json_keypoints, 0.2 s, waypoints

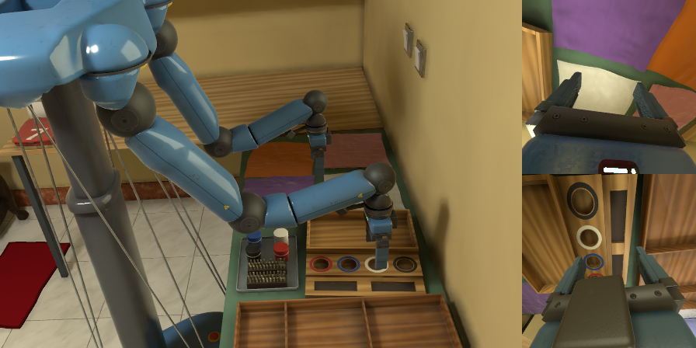R 600 -152 900, 0 0 -100, 0 -100 0, 94. L 507 287 900, 0 0 -100, 0 100 0, 94. Base. Camera 345 -1132 1798, -1 84 -54, 100 -4 -9
{"right": {"points": [600.4, -152.3, 1019.8, 600.4, -95.3, 899.7, 600.4, -209.3, 899.8]}, "left": {"points": [507.4, 286.6, 1019.8, 507.4, 343.7, 899.9, 507.4, 229.7, 899.8]}, "base": [0.0, 0.0, 0.000]}

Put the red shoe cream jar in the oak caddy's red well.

{"right": {"points": [595.0, -149.5, 1019.4, 593.0, -94.6, 899.4, 596.8, -204.5, 899.4]}, "left": {"points": [507.4, 286.5, 1019.8, 507.4, 343.5, 899.8, 507.4, 229.5, 899.8]}}
